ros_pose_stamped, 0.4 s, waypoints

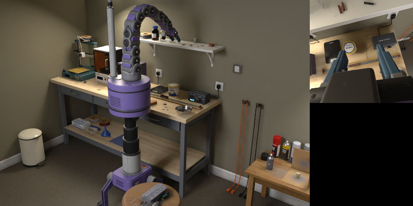R 589 -32 1459, 68 -3 -73, -5 -100 0, 60. Base. Camera -1882 -1788 2040, 72 59 -36, 63 -78 -1
pose: {position: {x: 0.5894, y: -0.0324, z: 1.4593}, orientation: {x: 0.931, y: -0.024, z: 0.365, w: 0.008}}
gripper: {position: 0.0599}
base: {forward: 0.0000, left: 0.0000, turn_left: 0.000}

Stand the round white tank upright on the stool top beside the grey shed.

pose: {position: {x: 0.5883, y: -0.0323, z: 1.4598}, orientation: {x: 0.931, y: -0.025, z: 0.365, w: 0.007}}
base: {forward: 0.0528, left: 0.0227, turn_left: 0.017}
